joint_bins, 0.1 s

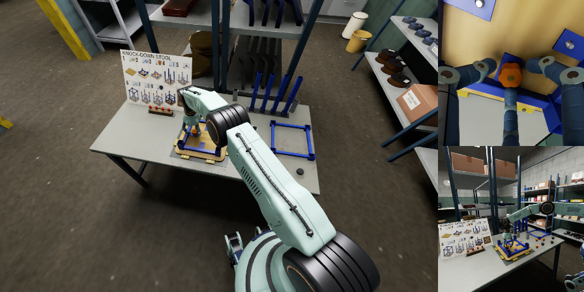R joints -17 70 39 -2 63 -130, 636 210 53, -1 1 -100, -85 53 2, 41, tips 0 -29 147, 25 15 147, -25 14 146. Torso joints 267. Base. Camera 42 195 783, 54 -12 -84, -21 -98 0

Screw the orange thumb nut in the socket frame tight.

128 128 128 128 128 128 66 128 132 129 124 126 128 132 126 128 128 128 128 128
